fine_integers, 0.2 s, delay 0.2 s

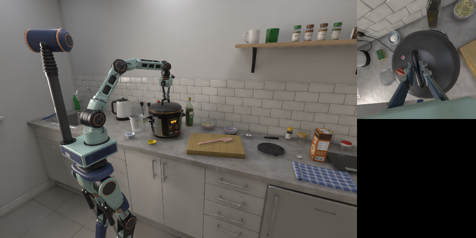R 661 -47 328, 24 23 -94, 15 -97 -19, 18. Base. Camera -496 -1005 653, 77 55 -33, 58 -82 -2
66071,-4690,32764,-28962,-1892,-3782,1782,0,0,0

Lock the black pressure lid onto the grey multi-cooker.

65921,-4691,32098,-28954,-1882,-3773,0,6,-1,0
